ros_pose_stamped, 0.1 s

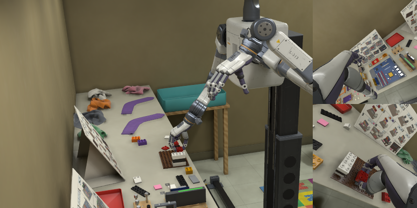R 358 -151 62, 0 0 -100, 100 -6 0, 26, tips 15 27 124, 24 68 125, 7 68 125, -10 43 56, -22 42 51. L 310 451 537, 0 0 -100, -100 0 0, 96, tips 15 12 123, 21 -106 124, 4 -106 125, -13 -107 122, -28 -104 102. Base. Camera 715 1605 948, -14 -93 -34, -98 17 -7
right_pose: {position: {x: 0.3582, y: -0.1514, z: 0.0624}, orientation: {x: 0.727, y: 0.687, z: 0.000, w: 0.000}}
right_gripper: {position: 0.0261}
right_thumb: {thumb_x: 0.0148, thumb_y: 0.0269, thumb_z: 0.1238}
right_index: {index_x: 0.0237, index_y: 0.0679, index_z: 0.1252}
right_middle: {middle_x: 0.0065, middle_y: 0.0681, middle_z: 0.1246}
right_ring: {ring_x: -0.0102, ring_y: 0.0425, ring_z: 0.0560}
right_little: {little_x: -0.0218, little_y: 0.0416, little_z: 0.0513}
left_pose: {position: {x: 0.3102, y: 0.4508, z: 0.5369}, orientation: {x: -0.707, y: 0.707, z: 0.000, w: 0.000}}
left_gripper: {position: 0.0960}
left_thumb: {thumb_x: 0.0150, thumb_y: 0.0120, thumb_z: 0.1231}
left_index: {index_x: 0.0211, index_y: -0.1057, index_z: 0.1242}
left_middle: {middle_x: 0.0040, middle_y: -0.1062, middle_z: 0.1253}
left_ring: {ring_x: -0.0126, ring_y: -0.1069, ring_z: 0.1215}
left_little: {little_x: -0.0281, little_y: -0.1044, little_z: 0.1022}
base: {forward: 0.0000, left: 0.0000, turn_left: 0.000}

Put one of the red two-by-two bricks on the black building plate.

right_pose: {position: {x: 0.3581, y: -0.1514, z: 0.0614}, orientation: {x: 0.727, y: 0.686, z: -0.001, w: -0.001}}
right_gripper: {position: 0.0283}
right_thumb: {thumb_x: 0.0148, thumb_y: 0.0249, thumb_z: 0.1238}
right_index: {index_x: 0.0227, index_y: 0.0699, index_z: 0.1252}
right_middle: {middle_x: 0.0065, middle_y: 0.0701, middle_z: 0.1246}
right_ring: {ring_x: -0.0103, ring_y: 0.0428, ring_z: 0.0556}
right_little: {little_x: -0.0214, little_y: 0.0416, little_z: 0.0513}
left_pose: {position: {x: 0.3106, y: 0.4506, z: 0.5369}, orientation: {x: -0.707, y: 0.707, z: 0.000, w: 0.000}}
base: {forward: 0.0000, left: -0.0002, turn_left: 0.000}
